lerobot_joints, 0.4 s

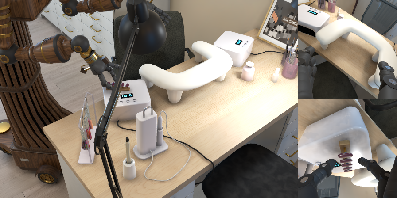R joints -12 -1 120 1 -75 -90, 483 -224 132, 53 3 -85, 0 100 4, 46, tips 0 -33 145, 23 100 132, 0 30 146, -23 100 132. L joints 10 2 102 25 -59 80, 668 166 240, 77 -34 -54, -26 -94 23, 126, tips 0 76 145, 23 -74 147, 0 -74 147, -23 -74 147. Torso joints 842. Camera 794 -1388 1041, -10 76 -64, 99 12 0
{"right_j1.pos": -12.4, "right_j2.pos": -1.3, "right_j3.pos": 119.5, "right_j4.pos": 1.0, "right_j5.pos": -75.1, "right_j6.pos": -90.2, "right_grip.pos": 36, "right_thumb_x.pos": 0.0, "right_thumb_y.pos": -33.0, "right_thumb_z.pos": 144.9, "right_index_x.pos": 23.0, "right_index_y.pos": 100.1, "right_index_z.pos": 131.5, "right_middle_x.pos": 0.0, "right_middle_y.pos": 30.2, "right_middle_z.pos": 146.4, "right_ring_x.pos": -23.0, "right_ring_y.pos": 100.1, "right_ring_z.pos": 131.5, "left_j1.pos": 9.5, "left_j2.pos": 1.6, "left_j3.pos": 102.4, "left_j4.pos": 24.7, "left_j5.pos": -59.1, "left_j6.pos": 80.2, "left_grip.pos": 100, "left_thumb_x.pos": 0.0, "left_thumb_y.pos": 75.8, "left_thumb_z.pos": 144.9, "left_index_x.pos": 23.0, "left_index_y.pos": -74.1, "left_index_z.pos": 146.5, "left_middle_x.pos": 0.0, "left_middle_y.pos": -74.1, "left_middle_z.pos": 146.5, "left_ring_x.pos": -23.0, "left_ring_y.pos": -74.1, "left_ring_z.pos": 146.5, "t1.pos": 841.6}

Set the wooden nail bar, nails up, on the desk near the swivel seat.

{"right_j1.pos": -12.8, "right_j2.pos": -1.2, "right_j3.pos": 116.0, "right_j4.pos": 1.0, "right_j5.pos": -71.2, "right_j6.pos": -90.3, "right_grip.pos": 14, "right_thumb_x.pos": 0.0, "right_thumb_y.pos": -22.5, "right_thumb_z.pos": 142.9, "right_index_x.pos": 23.0, "right_index_y.pos": 100.9, "right_index_z.pos": 130.7, "right_middle_x.pos": 0.0, "right_middle_y.pos": 17.3, "right_middle_z.pos": 143.4, "right_ring_x.pos": -23.0, "right_ring_y.pos": 100.9, "right_ring_z.pos": 130.7, "left_j1.pos": 9.6, "left_j2.pos": 1.6, "left_j3.pos": 102.3, "left_j4.pos": 24.7, "left_j5.pos": -59.1, "left_j6.pos": 80.2, "left_grip.pos": 100, "left_thumb_x.pos": 0.0, "left_thumb_y.pos": 75.8, "left_thumb_z.pos": 144.9, "left_index_x.pos": 23.0, "left_index_y.pos": -74.1, "left_index_z.pos": 146.5, "left_middle_x.pos": 0.0, "left_middle_y.pos": -74.1, "left_middle_z.pos": 146.5, "left_ring_x.pos": -23.0, "left_ring_y.pos": -74.1, "left_ring_z.pos": 146.5, "t1.pos": 841.6}
